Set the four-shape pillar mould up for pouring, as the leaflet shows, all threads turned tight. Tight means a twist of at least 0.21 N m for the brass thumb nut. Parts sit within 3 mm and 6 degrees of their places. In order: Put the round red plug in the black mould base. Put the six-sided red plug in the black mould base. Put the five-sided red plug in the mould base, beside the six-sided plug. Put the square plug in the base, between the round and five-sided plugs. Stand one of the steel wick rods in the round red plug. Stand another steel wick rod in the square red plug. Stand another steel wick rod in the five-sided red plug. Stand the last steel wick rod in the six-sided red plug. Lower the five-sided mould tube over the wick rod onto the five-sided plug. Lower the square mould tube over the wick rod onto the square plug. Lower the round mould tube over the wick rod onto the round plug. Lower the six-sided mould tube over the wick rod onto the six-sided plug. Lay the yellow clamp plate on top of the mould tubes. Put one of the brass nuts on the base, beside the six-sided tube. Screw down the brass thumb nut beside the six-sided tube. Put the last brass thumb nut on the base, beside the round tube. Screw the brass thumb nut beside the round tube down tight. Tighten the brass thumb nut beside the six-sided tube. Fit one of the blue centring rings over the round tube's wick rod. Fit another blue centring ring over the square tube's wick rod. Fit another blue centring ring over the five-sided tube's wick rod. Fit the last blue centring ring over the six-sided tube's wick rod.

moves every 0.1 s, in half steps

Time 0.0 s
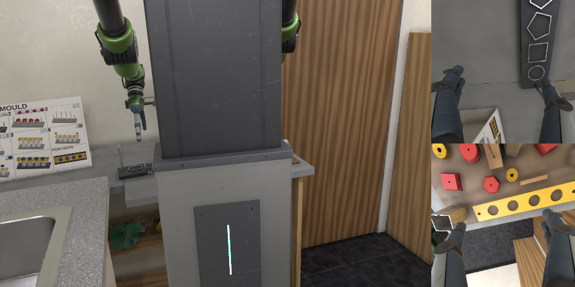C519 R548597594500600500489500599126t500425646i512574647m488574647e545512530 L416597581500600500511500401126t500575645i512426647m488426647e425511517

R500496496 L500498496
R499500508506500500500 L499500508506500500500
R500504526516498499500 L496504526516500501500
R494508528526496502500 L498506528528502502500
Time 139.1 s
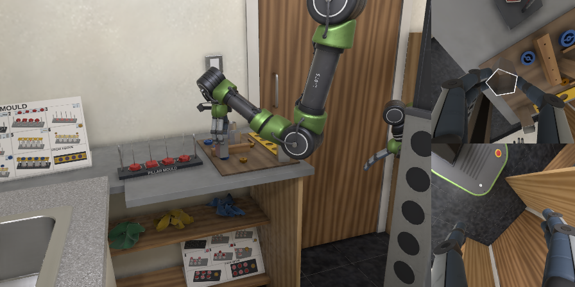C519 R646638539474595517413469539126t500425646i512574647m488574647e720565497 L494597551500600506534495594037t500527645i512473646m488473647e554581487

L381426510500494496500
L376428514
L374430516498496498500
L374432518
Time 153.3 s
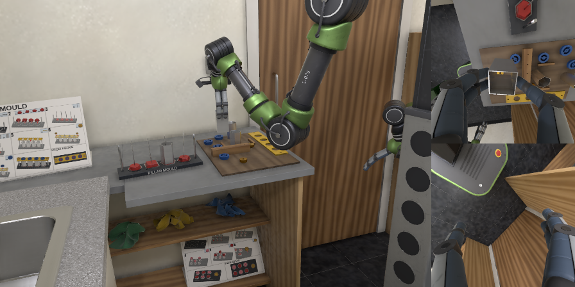C519 R646638539474595517413469539126t500425646i512574647m488574647e720565497 L497576558501600500493500600039t500527645i512471646m488472647e546578498

L364496497500488502500
L364496499502488502500
L364498499502488502500
L366498499502488502500
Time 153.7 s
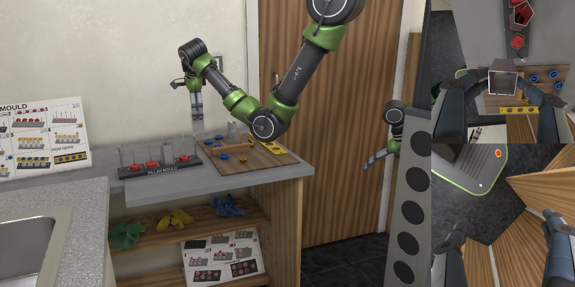C519 R646638539474595517413469539126t500425646i512574647m488574647e720565497 L472576558501600500486500599039t500527645i512471646m488472647e533572501

L366498497500488502500
L366496497500488502500
L364496497500488502500
L366496499502488502500
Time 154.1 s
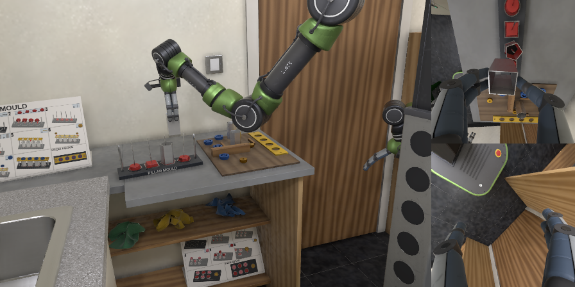C519 R646638539474595517413469539126t500425646i512574647m488574647e720565497 L450576558501600500479501598039t500527645i512471646m488472647e520564504

L370498499502490502500
L386498499502490502500
L406498498
L436496499500494504500
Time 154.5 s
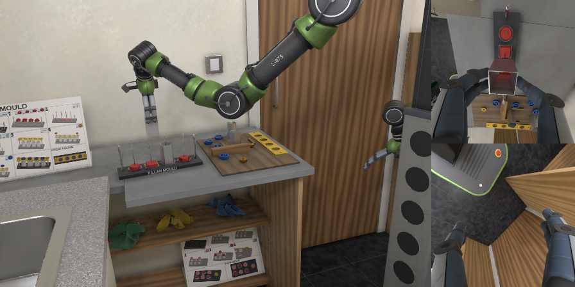C519 R645638539474595517413469539126t500425646i512574647m488574647e720565497 L431576558501600500474500597039t500527645i512471646m488472647e508554506

L464496499
hold
hold
hold
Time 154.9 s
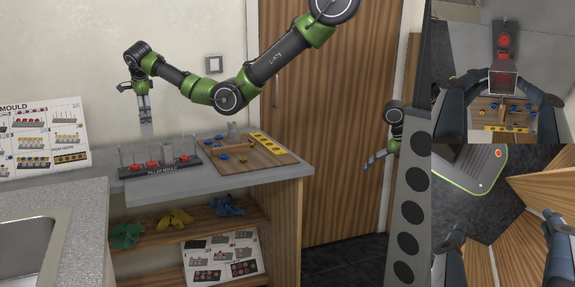C519 R646638539474595517413469539126t500425646i512574647m488574647e720565497 L427576557500600500473500596039t500527645i512471646m488472647e506551506

L504498500
hold
L504498500
L506496500t500490498m500510497
hold
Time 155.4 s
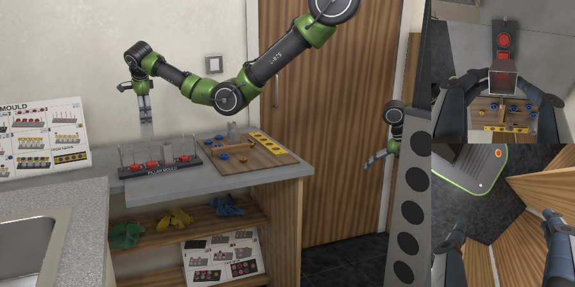C519 R646638539474595517413469539126t500425646i512574647m488574647e720565497 L428576558499600500473500596039t500528645i512472646m488473646e506551506

L506496500
hold
hold
hold
L500518498
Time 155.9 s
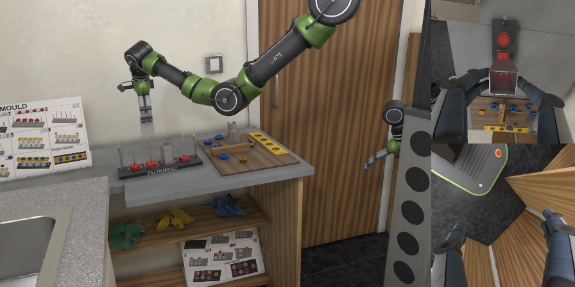C519 R646638539474595517413469539126t500425646i512574647m488574647e720565497 L428576558499600500473500596039t500528646i512472646m488473646e506551506

L500540498500498500500
L500568498
L500582498
L502592500
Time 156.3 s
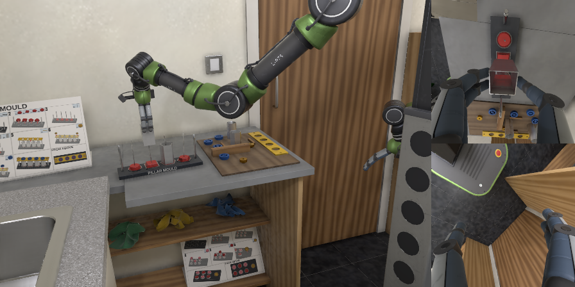C519 R646638539474595517413469539126t500425646i512574647m488574647e720565497 L428587558500600500472500596039t500528646i512472646m488473646e508553506

L502592500500500502500
L502580500
L502564498
L504540498
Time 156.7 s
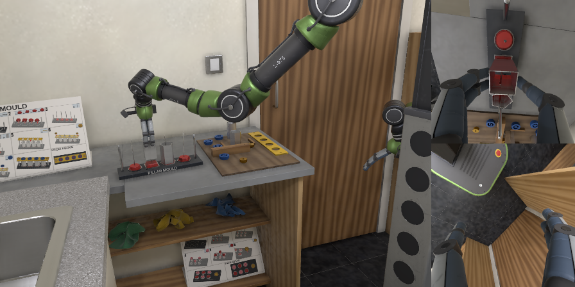C519 R646638539474595517413469539126t500425646i512574647m488574647e720565497 L428600558499600499472500596039t500528646i512472646m488473646e510556505

hold
hold
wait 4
L500496498
hold
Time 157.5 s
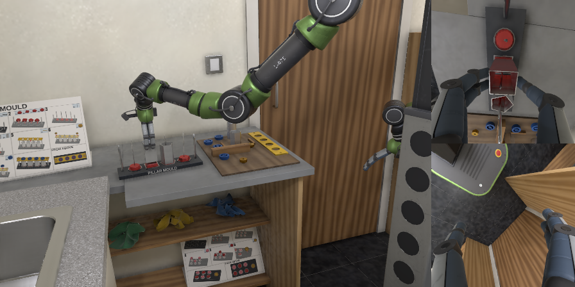C519 R646638539474595517413469539126t500425646i512574647m488574647e720565497 L428602558499600500472500596039t500528646i512472646m488473646e511556504

hold
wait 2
L504500498
L504504498498500500500
L504508498
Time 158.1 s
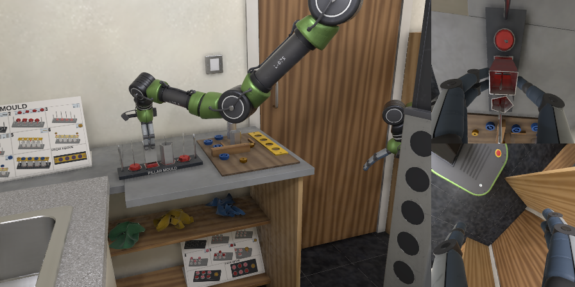C519 R646638539474595517413469539126t500425646i512574647m488574647e720565497 L428602558499600500472500596039t500528646i512472646m488473646e511556504

L504510500
L504512500
L504512500
L502512498
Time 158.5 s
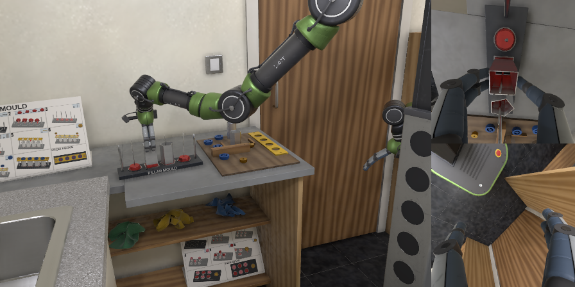C519 R646638539474595517413469539126t500425646i512574647m488574647e720565497 L428604558499600499472501596039t500528646i512472646m488473646e511557504

L502512498
L502510498
L502508498
hold
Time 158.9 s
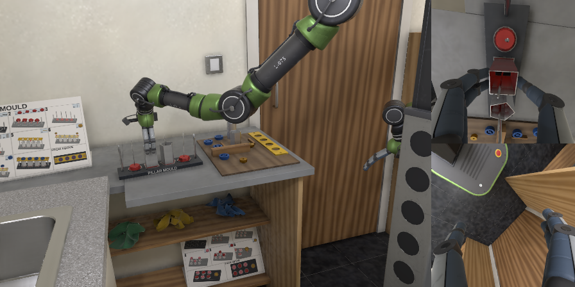C519 R646638539474595517413469539126t500425646i512574647m488574647e720565497 L428606558499600499472501596039t500528646i512472646m488473646e511557504

hold
hold
L502500500
Lt500492498i500507498m500506498
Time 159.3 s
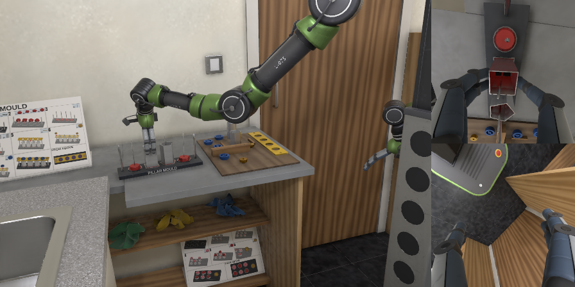C519 R646638539474595517413469539126t500425646i512574647m488574647e720565497 L428607558499600499472501596039t500528646i512472646m488473646e511557504

Lt500497500i500502500m500502500
Lt500501500i500499500m500499500
L502500498t500502500i500498500m500498500
Lt500504500i500497500m500497500
Lt500504500i500496500m500496500
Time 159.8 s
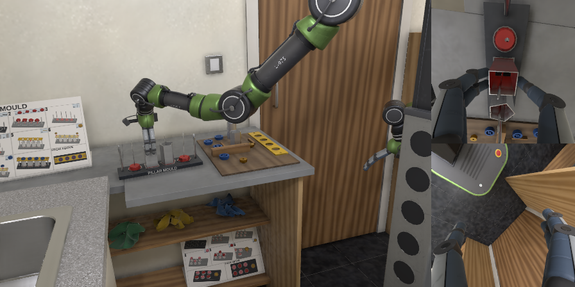C519 R646638539474595517413469539126t500425646i512574647m488574647e720565497 L428607558499600499472501596043t500530646i512470646m488471646e511557504

Lt500505500m500496500
hold
Lt500502500
hold
L502494500
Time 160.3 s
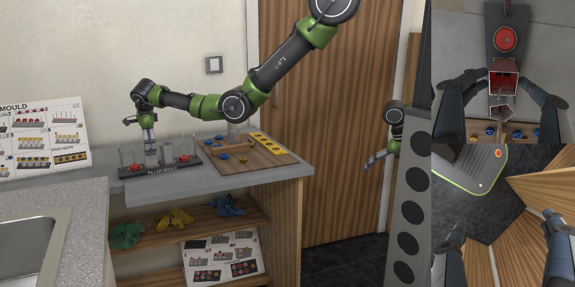C519 R646638539474595517413469539126t500425646i512574647m488574647e720565497 L428607558499600499472501596051t500535646i512467646m488467646e511557504

L502478500
L502460498
L502440498
L506428500500502500500
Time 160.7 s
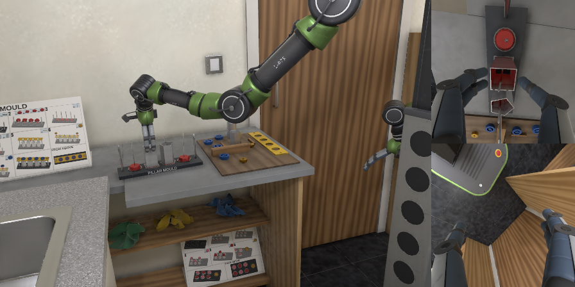C519 R646638539474595517413469539126t500425646i512574647m488574647e720565497 L428603558499600499472501596051t500535646i512467646m488467646e511556504

L518424520500504500500
L535430541500508500500
L555446569500514500500
L567464588500520500500
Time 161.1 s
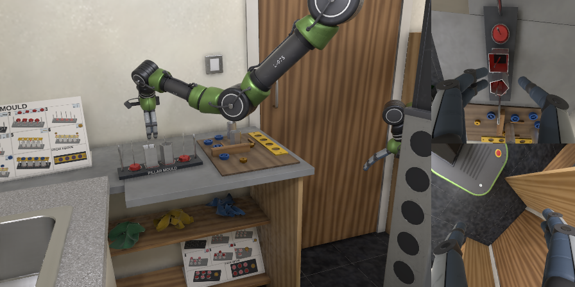C519 R646638539474595517413469539126t500425646i512574647m488574647e720565497 L432591563499600499476501597051t500535646i512467646m488467646e511555507

L576484599500524500500
L576498601500524500500
L571510592500522500500
L558516577500516498500
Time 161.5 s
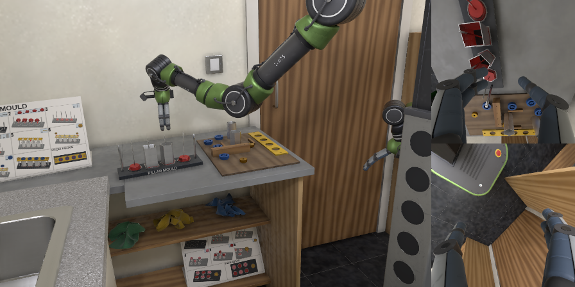C519 R646638539474595517413469539126t500425646i512574647m488574647e720565497 L443590579498600499489501599051t500535646i512467646m488467646e515555514

L540512549
hold
hold
hold
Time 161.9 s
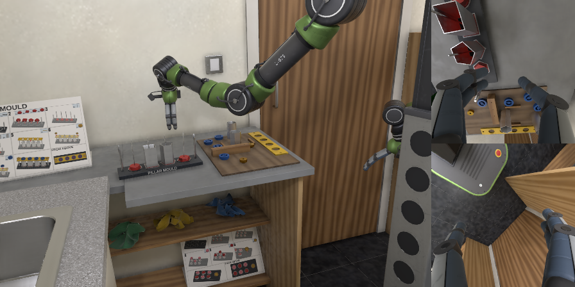C519 R646638539474595517413469539126t500425646i512574647m488574647e720565497 L448592586499600499493501600051t500535646i512467646m488467646e517555517

hold
hold
R502490498e498492500 L502490498e500490500
R502474498e498476500 L502474498e500474500
R502454498e498458500 L502452498e500458500
